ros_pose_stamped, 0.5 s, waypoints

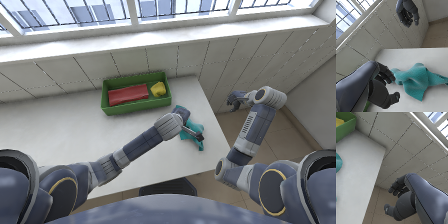R 473 -332 942, -2 0 -100, 100 -3 -2, 29, tips 15 26 124, 21 69 125, 4 70 125, -12 70 122, -27 73 109. L 376 -72 936, 7 -4 -100, -89 46 -8, 30, tips 15 -25 124, 21 -70 125, 4 -70 126, -12 -71 122, -28 -73 109. Base. Head 0 58. Camera 102 -1 1485, 53 0 -85, 0 -100 0
right_pose: {position: {x: 0.4729, y: -0.3315, z: 0.9425}, orientation: {x: -0.718, y: -0.696, z: 0.008, w: 0.009}}
right_gripper: {position: 0.0294}
right_thumb: {thumb_x: 0.0154, thumb_y: 0.0255, thumb_z: 0.1238}
right_index: {index_x: 0.0211, index_y: 0.0694, index_z: 0.1251}
right_middle: {middle_x: 0.0040, middle_y: 0.0704, middle_z: 0.1250}
right_ring: {ring_x: -0.0125, ring_y: 0.0702, ring_z: 0.1220}
right_little: {little_x: -0.0272, little_y: 0.0730, little_z: 0.1089}
left_pose: {position: {x: 0.3758, y: -0.0720, z: 0.9364}, orientation: {x: -0.521, y: 0.853, z: -0.034, w: 0.021}}
left_gripper: {position: 0.0296}
left_thumb: {thumb_x: 0.0154, thumb_y: -0.0255, thumb_z: 0.1240}
left_index: {index_x: 0.0210, index_y: -0.0698, index_z: 0.1252}
left_middle: {middle_x: 0.0044, middle_y: -0.0703, middle_z: 0.1255}
left_ring: {ring_x: -0.0123, ring_y: -0.0710, ring_z: 0.1218}
left_little: {little_x: -0.0280, little_y: -0.0732, little_z: 0.1094}
base: {forward: 0.0000, left: 0.0000, turn_left: 0.000}
head: {pan: 0.000, tilt: 1.011}

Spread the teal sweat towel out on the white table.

right_pose: {position: {x: 0.5479, y: -0.1584, z: 0.9129}, orientation: {x: -0.756, y: -0.654, z: 0.022, w: 0.023}}
right_gripper: {position: 0.0318}
right_thumb: {thumb_x: 0.0147, thumb_y: 0.0232, thumb_z: 0.1240}
right_index: {index_x: 0.0211, index_y: 0.0702, index_z: 0.1248}
right_middle: {middle_x: 0.0040, middle_y: 0.0704, middle_z: 0.1248}
right_ring: {ring_x: -0.0125, ring_y: 0.0701, ring_z: 0.1220}
right_little: {little_x: -0.0272, little_y: 0.0729, little_z: 0.1089}
left_pose: {position: {x: 0.3772, y: -0.0754, z: 0.8936}, orientation: {x: -0.612, y: 0.791, z: -0.019, w: 0.013}}
left_gripper: {position: 0.0315}
left_thumb: {thumb_x: 0.0154, thumb_y: -0.0235, thumb_z: 0.1240}
left_index: {index_x: 0.0211, index_y: -0.0699, index_z: 0.1250}
left_middle: {middle_x: 0.0034, middle_y: -0.0703, middle_z: 0.1255}
left_ring: {ring_x: -0.0124, ring_y: -0.0709, ring_z: 0.1218}
left_little: {little_x: -0.0279, little_y: -0.0736, little_z: 0.1094}
base: {forward: 0.0000, left: -0.0001, turn_left: 0.000}
